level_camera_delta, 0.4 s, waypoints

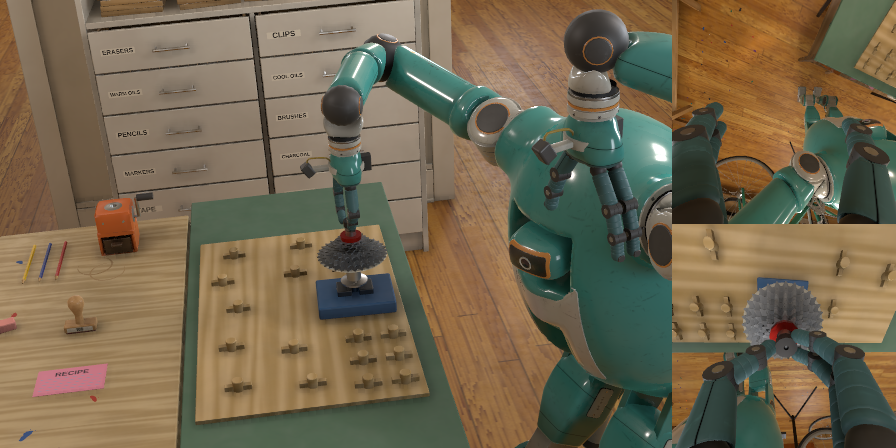R -40 897 1695, -1 100 5, -18 -5 98, 15, tips 0 -16 145, 12 16 147, -12 16 146. L 269 621 1127, 0 100 0, -42 0 91, 126, tips 0 75 145, 12 -74 147, -12 -74 147. Base. Camera 1092, -3 47 88, 100 7 0

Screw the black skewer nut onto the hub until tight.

R500500500500506500511t500494500i500507500m500507500 L500500500 B500500500
